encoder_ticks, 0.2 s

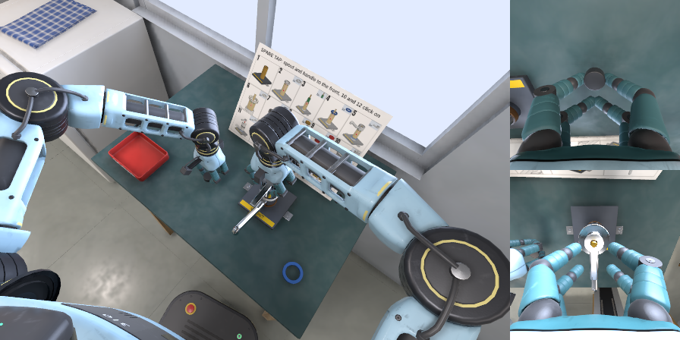R joints 111 16 -112 89 -75 75 -10, 492 -25 169, 9 -2 -100, -21 -98 0, 35, tips 19 -26 131, 19 26 131, -19 26 131, -19 -26 131. L joints 101 31 -125 89 -78 61 125, 506 159 37, 0 0 -100, 30 95 -1, 20, tips 19 17 130, 19 -18 131, -19 -5 126, -19 5 126. Torso joints 719. Base. Camera 193 -96 757, 46 17 -87, 43 -90 5
3311,2225,779,3060,1200,2896,1937,35,19,-26,131,19,26,131,-19,26,131,-19,-26,131,3197,2398,630,3059,1155,2747,3469,20,19,17,130,19,-18,131,-19,-5,126,-19,5,126,719,0,0,2048

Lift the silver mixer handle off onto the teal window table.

3294,2218,768,3062,1185,2877,1947,36,19,-26,130,19,26,131,-19,26,131,-19,-26,131,3178,2392,624,3046,1146,2732,3467,5,19,-2,122,19,15,114,-19,13,116,-19,-13,116,719,0,0,2048
